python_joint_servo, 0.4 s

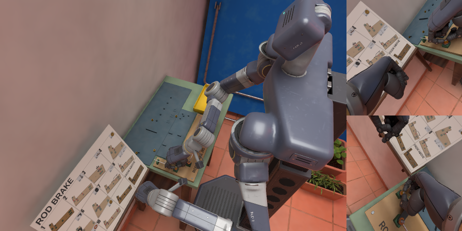R joints -7 39 -85 91 5 -79 68, 335 156 27, 0 0 -100, 89 46 0, 0, tips 16 35 105, 20 56 108, 7 44 72, -10 40 64, -22 40 57. L joints -66 -50 76 111 66 -60 -29, 362 338 66, -1 0 -100, -90 43 1, 0, tips 21 -44 80, 18 -47 124, 6 -44 74, -10 -40 66, -22 -39 60. Torso joints 657. Base. Camera 138 635 1005, 26 -59 -76, -92 -39 0
right.servo_j([-0.119, 0.688, -1.480, 1.584, 0.095, -1.379, 1.188])
right.gripper.move(0.000)
right.move_thumb(0.016, 0.035, 0.105)
right.move_index(0.020, 0.056, 0.108)
right.move_middle(0.007, 0.044, 0.072)
right.move_ring(-0.010, 0.040, 0.064)
right.move_little(-0.022, 0.040, 0.057)
left.servo_j([-1.149, -0.879, 1.334, 1.933, 1.145, -1.054, -0.512])
left.gripper.move(0.000)
left.move_thumb(0.021, -0.044, 0.080)
left.move_index(0.018, -0.047, 0.124)
left.move_middle(0.006, -0.044, 0.074)
left.move_ring(-0.010, -0.040, 0.066)
left.move_little(-0.022, -0.039, 0.060)
torso.move(0.657)
base.move(0.000, 0.000, 0.000)

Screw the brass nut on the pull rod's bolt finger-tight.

right.servo_j([-0.120, 0.688, -1.480, 1.583, 0.094, -1.379, 1.189])
right.gripper.move(0.004)
right.move_thumb(0.011, 0.034, 0.106)
right.move_index(0.025, 0.059, 0.108)
right.move_middle(0.007, 0.044, 0.071)
right.move_ring(-0.010, 0.040, 0.063)
right.move_little(-0.021, 0.040, 0.057)
left.move_index(0.018, -0.048, 0.125)
